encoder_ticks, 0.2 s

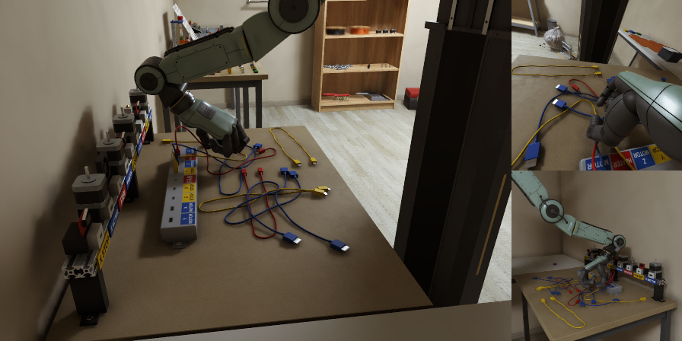R joints 28 30 42 -8 -112 -160, 404 -250 29, -24 -26 -94, -75 67 0, 11, tips 22 35 129, 23 78 131, 8 52 90, -13 48 80. Torso joints 800. Base. Camera 678 674 434, -32 -84 -43, -93 36 -1
2368,2387,2522,1953,769,230,11,22,35,129,23,78,131,8,52,90,-13,48,80,800,0,0,2048

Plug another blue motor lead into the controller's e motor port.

2397,2375,2541,1946,770,201,11,22,35,129,23,77,130,8,52,90,-13,48,80,800,0,0,2048
